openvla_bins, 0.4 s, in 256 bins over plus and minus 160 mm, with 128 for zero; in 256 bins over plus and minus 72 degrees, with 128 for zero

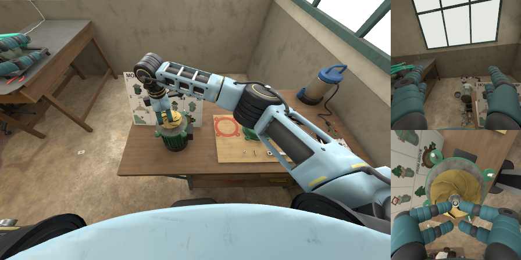R -128 -54 556, 0 53 85, 31 80 -51, 9, tips 19 -13 109, 19 13 110, -19 11 108, -19 -12 108. L -455 -192 295, -12 -80 59, 98 -1 18, 112, tips 19 66 131, 19 -66 131, -19 -66 131, -19 66 131. Base. Camera 675, 0 -54 -84

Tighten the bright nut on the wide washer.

137 133 125 128 87 64 21 128 128 128 128 128 127 128 129 128 128 128 128 128 128 128 128 128 128 255 128 128 128 128 128 128 128 128 128 128 128 128 128 128 128
